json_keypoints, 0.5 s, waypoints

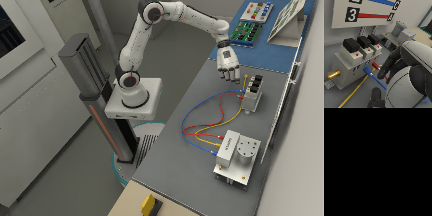R 631 121 88, 24 -13 -96, 13 -98 17, 10, tips 24 44 155, 25 90 156, 9 61 103, -14 57 91, -30 55 81. Base. Camera 544 -840 977, -25 62 -74, 97 19 -16
{"arm": {"points": [602.6, 137.2, 203.4, 629.5, 136.2, 85.5, 633.4, 106.4, 90.6], "thumb": [24.2, 43.7, 154.6], "index": [24.8, 89.7, 156.4], "middle": [9.0, 61.3, 103.1], "ring": [-13.8, 56.6, 91.2], "little": [-30.3, 54.8, 81.3]}, "base": [0.0, 0.0, 0.000]}

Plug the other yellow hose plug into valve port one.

{"arm": {"points": [612.3, 179.2, 195.3, 633.6, 190.9, 76.9, 652.8, 167.8, 81.9], "thumb": [23.6, 43.6, 153.7], "index": [24.8, 89.2, 156.1], "middle": [9.0, 62.3, 105.1], "ring": [-13.8, 56.9, 94.0], "little": [-30.2, 55.0, 84.2]}}
